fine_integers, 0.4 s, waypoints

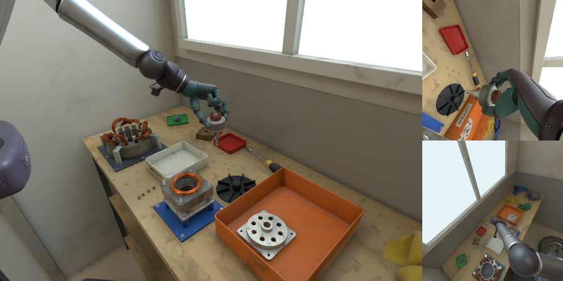R 624 -142 1041, 5 -62 -78, 100 10 -1, 51, tips 17 13 125, 24 79 125, 6 79 125, -10 43 56, -22 42 51. Base. Camera 221 -652 1360, 51 69 -51, 78 -62 -5
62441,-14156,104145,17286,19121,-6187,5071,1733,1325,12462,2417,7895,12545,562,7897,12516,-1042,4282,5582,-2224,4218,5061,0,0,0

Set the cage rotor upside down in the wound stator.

46714,-19487,105079,17492,17719,-7300,3593,1625,5026,11462,2172,6025,12222,526,6123,11979,-1075,4247,5573,-2183,4218,5047,0,8,1
